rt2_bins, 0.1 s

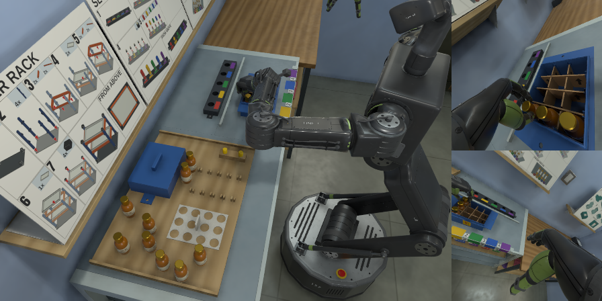R 314 -373 1167, 0 0 -100, 100 0 0, 96, tips 15 -12 123, 21 106 124, 4 106 125, -13 107 122, -28 104 102. L 538 -14 909, 13 -8 -99, -85 50 -15, 18, tips 14 -31 124, 24 -63 125, 6 -64 125, -10 -43 56, -22 -41 51. Base. Camera 112 956 1778, 32 -58 -75, -88 -48 0

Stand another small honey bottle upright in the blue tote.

0 128 128 128 128 128 128 0 128 128 128 128 128 128 128 128 128 128 128 128 128 128 128 128 128 128 128 128 128 248 129 125 127 128 130 128 128 129 127 128 128 128 128 128 128 128 128 128
